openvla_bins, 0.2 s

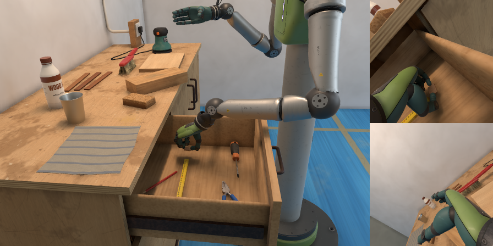R 9 -460 1261, -44 46 -77, -89 -18 41, 96, tips 15 -12 123, 21 106 124, 4 106 125, -13 107 122, -28 104 102. L 9 104 1145, -1 90 44, 95 14 -27, 11, tips 17 -28 107, 18 -63 108, 6 -44 63, -10 -42 57, -22 -41 51. Camera 646, -5 -89 -45

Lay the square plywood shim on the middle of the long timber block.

129 123 138 128 133 131 255 128 128 128 128 128 128 128 128 128 128 128 128 128 128 128 136 98 124 134 122 143 0 128 128 128 128 128 128 128 128 128 128 128 128 127 127 127
